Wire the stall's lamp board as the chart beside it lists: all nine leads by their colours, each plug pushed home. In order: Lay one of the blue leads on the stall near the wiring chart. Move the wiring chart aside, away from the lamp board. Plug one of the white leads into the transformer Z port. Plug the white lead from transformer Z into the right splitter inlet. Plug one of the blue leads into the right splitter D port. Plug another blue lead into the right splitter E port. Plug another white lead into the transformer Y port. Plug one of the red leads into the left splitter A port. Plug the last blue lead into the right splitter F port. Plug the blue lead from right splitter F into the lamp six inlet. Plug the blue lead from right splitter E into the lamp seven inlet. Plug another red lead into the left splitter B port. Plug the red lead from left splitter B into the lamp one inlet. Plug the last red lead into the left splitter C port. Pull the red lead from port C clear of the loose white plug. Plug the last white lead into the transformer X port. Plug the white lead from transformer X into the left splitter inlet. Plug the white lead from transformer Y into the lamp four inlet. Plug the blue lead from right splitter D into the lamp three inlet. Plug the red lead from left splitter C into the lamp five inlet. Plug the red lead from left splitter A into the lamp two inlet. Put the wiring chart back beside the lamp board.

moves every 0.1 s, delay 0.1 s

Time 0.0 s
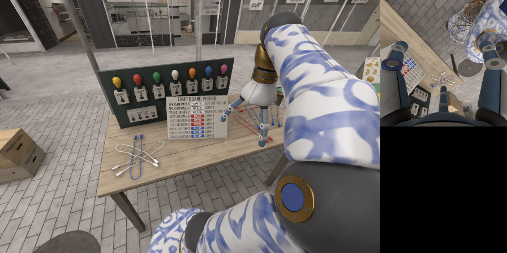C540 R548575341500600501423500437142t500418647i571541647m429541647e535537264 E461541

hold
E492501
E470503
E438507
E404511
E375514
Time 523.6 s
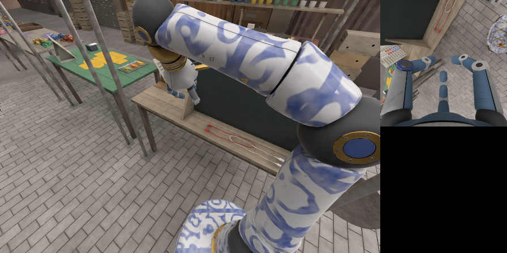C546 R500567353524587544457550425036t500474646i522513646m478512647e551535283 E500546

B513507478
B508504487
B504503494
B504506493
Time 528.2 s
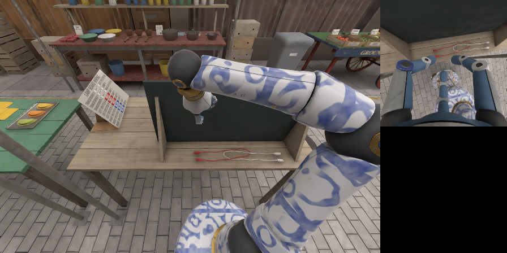C546 R513590354521584550592500461036t500474646i522513646m478512647e573544289 E500546

R510518495495455477500e525514500
R510517493496454475500e526514499
R509516492497453474500e525515498
R508514493499452473500e526516495
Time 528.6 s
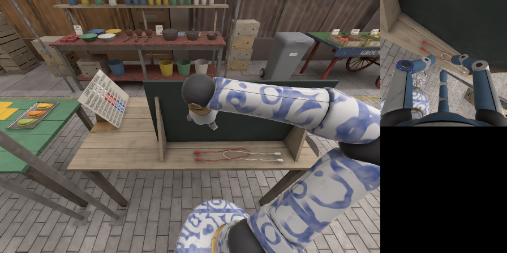C546 R516596352516581557593469519036t500474646i522513646m478512647e583550288 E500546

R505509501507451473500e529518490
R492492522524459485500e528516483
R476469539536475508500e521509477
R465452539536485527500e512502474
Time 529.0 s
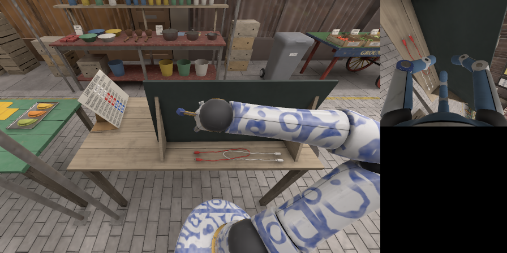C546 R512592361493559581564441548036t500474646i522513646m478512647e593555282 E500546

R460449525530485534500e507499474
R458455507522479531500e505499476
R458469492514473524500e504499479
R461485485504471520500e503499485
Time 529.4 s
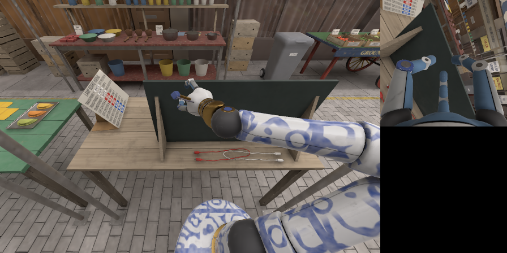C546 R492573365448518584572456554036t500474646i522513646m478512647e594553272 E500546

R470501486490473519500e502500493
R484512491477478521500e501500498
R497517496467485521500
R506521497462490519500e499499500
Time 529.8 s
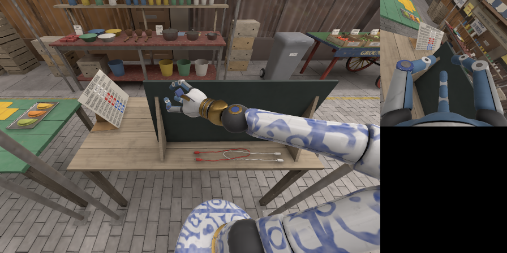C546 R485578361425522562562492578036t500474646i522513646m478512647e594553269 E500546

R510521497461493516500e499500500
R514522495461496513500e498499500
R518523493461498509500e497497499
R520522491463499507500e497497499
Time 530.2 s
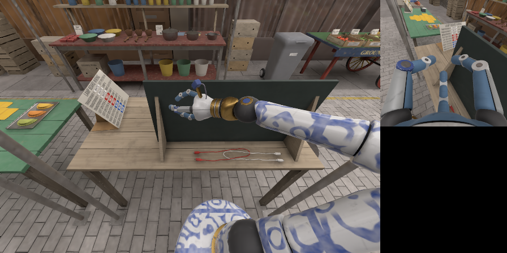C546 R490587358416534541553547570036t500474646i522513646m478512647e594553269 E500546

R521521491464500504500e496497499
R522520490466502502500e496497499
R522518490469503500500e496497499
R522516490472503499500e497497499
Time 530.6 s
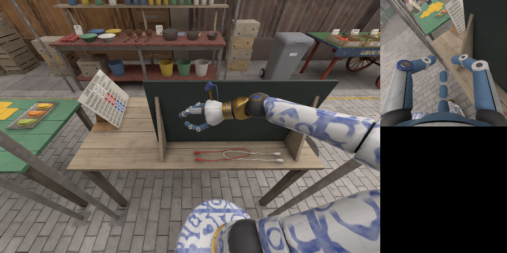C546 R499596353414546524552577538036t500474646i522513646m478512647e593552268 E500546

R520514490474503499500e497497500
R518512490477503498500e497497500
R516510491481503498500e497498500
R514508493484503498500e498498500
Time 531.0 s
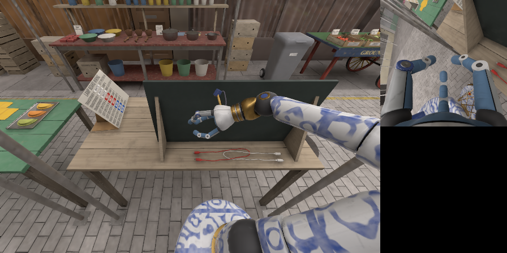C546 R508602348416553511554584506036t500474646i522513646m478512647e593552268 E500546

R511505495488502498500e498498501
R507504496492501498500e498499501
R504503497495501499500e499500500
R502501499498500499500
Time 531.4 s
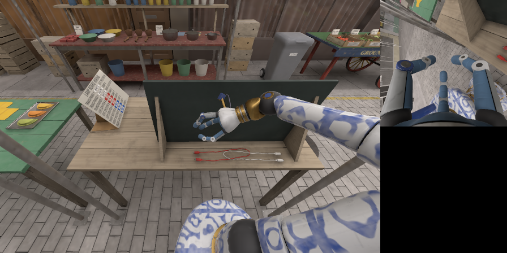C546 R511603346417556507555583496036t500474646i522513646m478512647e592551268 E500546

hold
hold
hold
hold
R501501502500500501500
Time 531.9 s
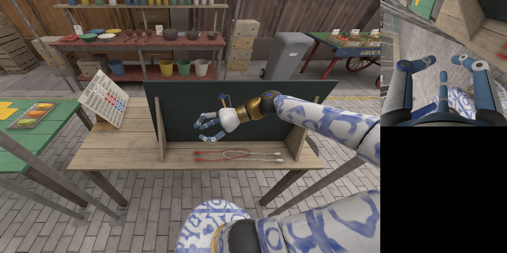C546 R511603346417556506556583496036t500474646i522513646m478512647e592551268 E500546

R504505508501501502500
R509512515501501504500e508509512
R514521522502501506500e510513520
R517533527502501506500e512517526
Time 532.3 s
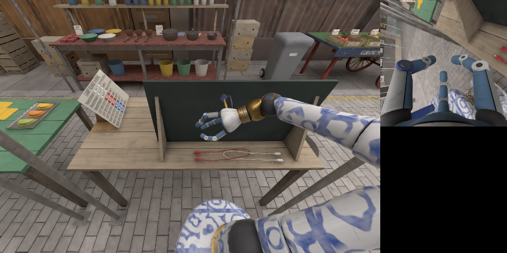C546 R514608352414551508551586497036t500474646i522513646m478512647e595555273 E500546

R520545530502502505500e512521532
R520558530501503504500e510524536
R520570526e506525539
R518579519500502498500e502526540
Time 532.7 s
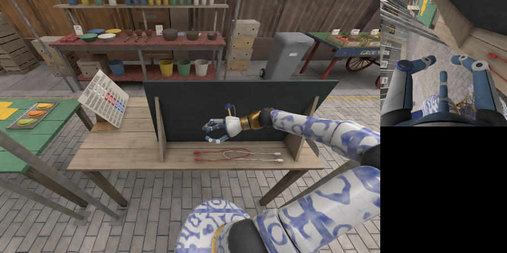C546 R523635364411545510545589497036t500474646i522513646m478512647e600566288 E500546

R517582510499501495500e499525538
R516579502498500493500e495522534
R514571497498499492500e493518530
R511558493499498492500e492514524
